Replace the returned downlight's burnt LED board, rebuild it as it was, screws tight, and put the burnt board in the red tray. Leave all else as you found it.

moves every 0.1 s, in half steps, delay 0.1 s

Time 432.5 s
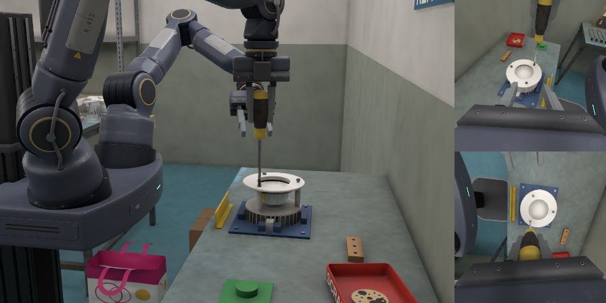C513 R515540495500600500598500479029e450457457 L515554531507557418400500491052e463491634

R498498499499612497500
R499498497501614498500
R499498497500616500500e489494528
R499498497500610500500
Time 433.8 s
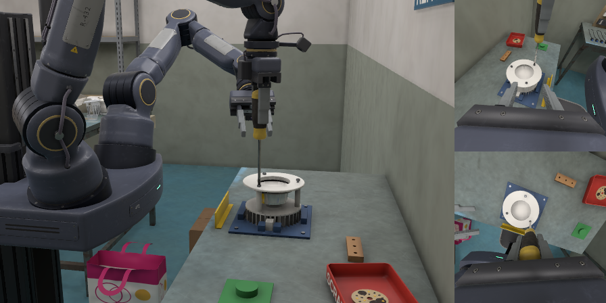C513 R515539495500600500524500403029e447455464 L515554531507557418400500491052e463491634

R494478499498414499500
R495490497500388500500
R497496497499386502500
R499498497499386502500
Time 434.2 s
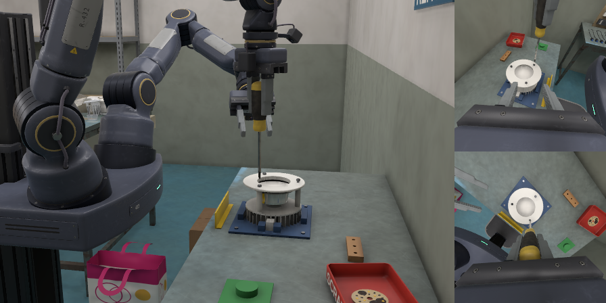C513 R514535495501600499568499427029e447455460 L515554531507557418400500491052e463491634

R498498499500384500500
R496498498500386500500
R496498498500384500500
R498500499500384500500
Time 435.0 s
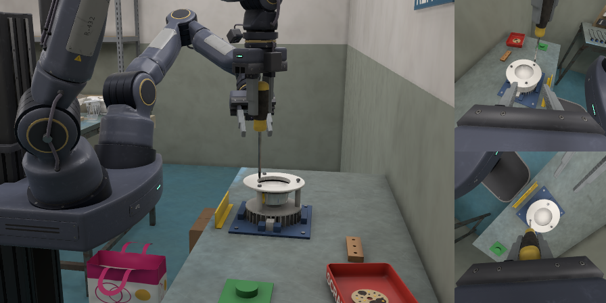C513 R514535495500600500568500573029e451459452 L515554531507557418400500491052e463491634

R496500498500386500500e509506486
R496498498500386500500
R496498498500392500500
R498498499501432498500
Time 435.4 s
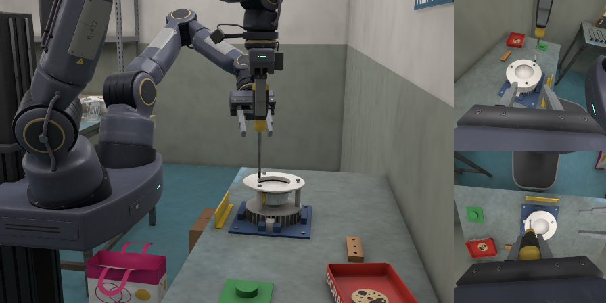C513 R514535495500600500492500600029e453460448 L515554531507557418400500491052e463491634

R498498499501472498500
hold
hold
hold
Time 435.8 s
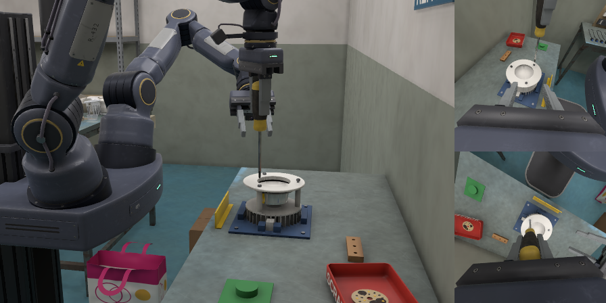C513 R514535495501600500462500593029e454461447 L515554531507557418400500491052e463491634

R498498499500500500500
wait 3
R499504497500548500500
R499508497499598502500
R499508497499620502500
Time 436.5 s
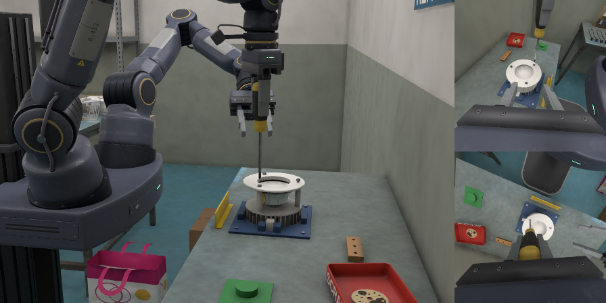C513 R515536495500600500484500599029e454461447 L515554531507557418400500491052e463491634

R499508497500622500500
R498508499501626498500
R498508499501618498500
R496510498500572500500
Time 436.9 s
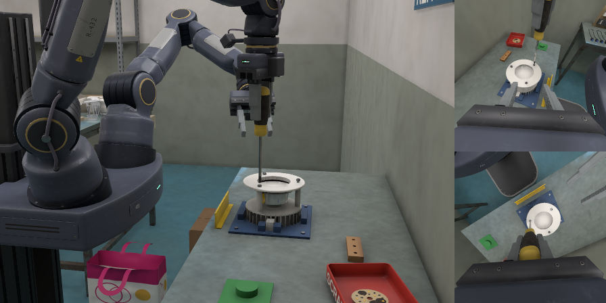C513 R515538495500600500565500576029e452459452 L515554531507557418400500491052e463491634

R496512498500538500500
R498510499500550500500
R499506497500586500500
R499506497500610500500
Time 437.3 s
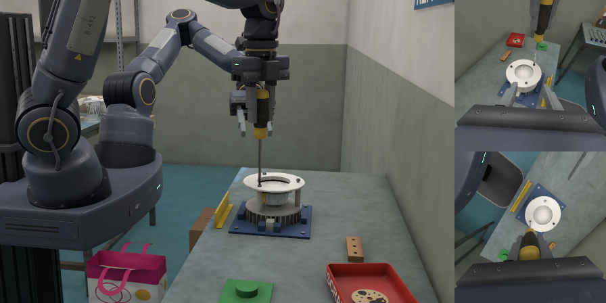C513 R515539495500600500591500542029e452458454 L515554531507557418400500491052e463491634

R498504499501616498500
R498504499501618498500
R499504497501620498500
R499504497501618498500e489492528
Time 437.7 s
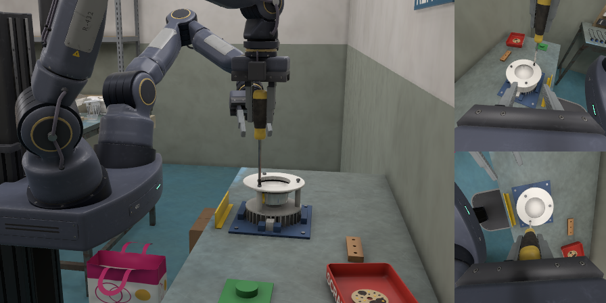C513 R515540495500600500593500463029e450457458 L515554531507557418400500491052e463491634

R499504497501620498500
R499504497501624498500
R499504497501624498500
R499504497501622498500
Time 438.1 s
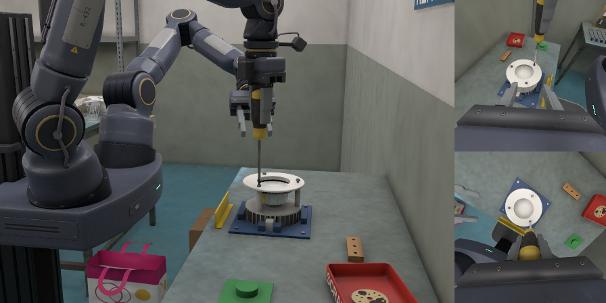C513 R515540495500600500538500408029e448455463 L515554531507557418400500491052e463491634

R499504497500624500500
R499504497500622500500
R497504497500622500500
R497504497501626498500
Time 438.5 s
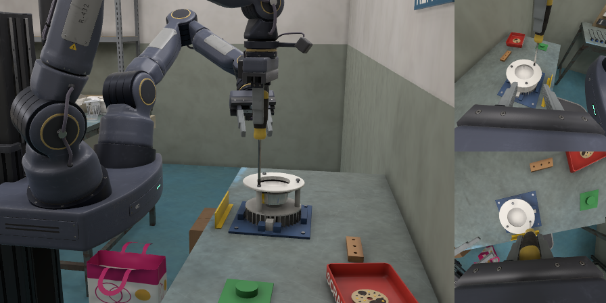C513 R515540495500600500459500409029e446455468 L515554531507557418400500491052e463491634

R497504497501620498500
R499504497500580500500
R499504497500542500500
hold
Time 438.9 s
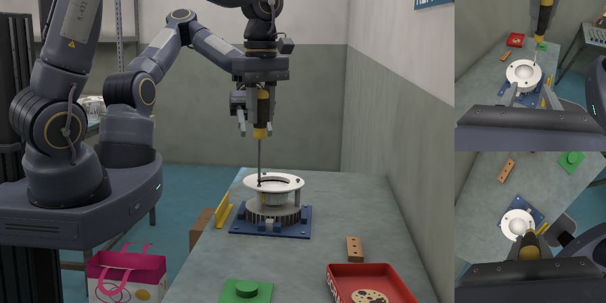C513 R515540495500600499414500449029e445454472 L515554532507557418400500491052e463491634

hold
R497490497501502498500
R498478499499488497500
R500472500498448499500
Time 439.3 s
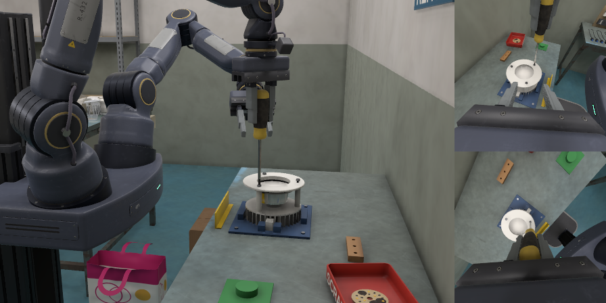C513 R515539495501600500414500448029e444454472 L515554531507557418400500491052e463491634

R501478503498408499500e506502487
R510490502500390500500
R515496505500388500500
R522498506500388500500
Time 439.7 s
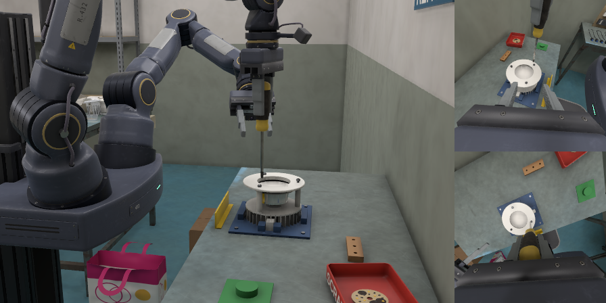C513 R516535496501600499462500407029e445454469 L515554531507557418400500491052e463491634

R523500506500388500500
R527500508500386500500
R529498509498388499500
R531498510498386499500
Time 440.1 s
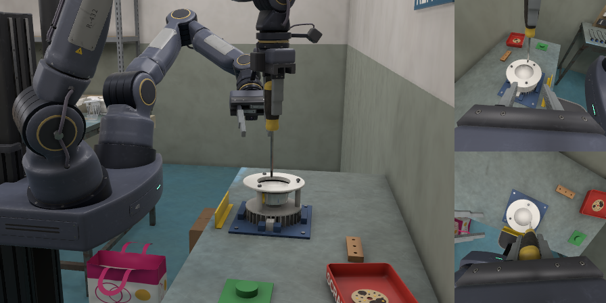C513 R522535498501600500541500409029e451457466 L515554531507557418400500491052e463491634

R531498510500390500500
R531498510500388500500
R531498510500388500500
R528498511500388500500
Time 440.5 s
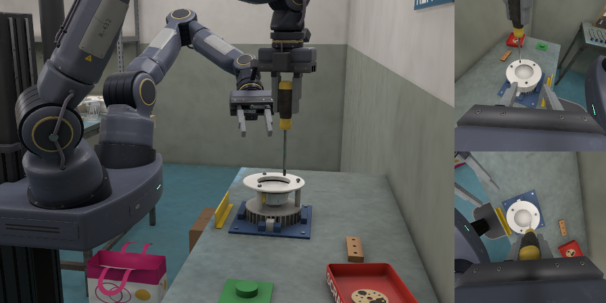C513 R529535500500600501594500467029e459461464 L515554531507557418400500491052e463491634

R524500509500388500500
R521498507501386498500
R518498504501388498500
R513498501498386499500
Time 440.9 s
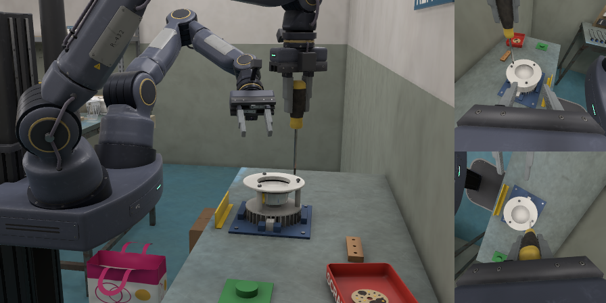C513 R535535502500600501589500545029e467466463 L515554532507557418400500491052e463491634

R506500501498390499500
R502500501500404500500
R498500499500424500500
R496500498500456500500
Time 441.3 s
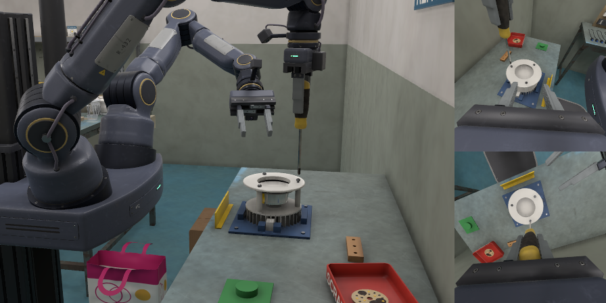C513 R536536503499600500536500593029e471470460 L515554531507557418400500491052e463491634

R496498498
hold
hold
hold
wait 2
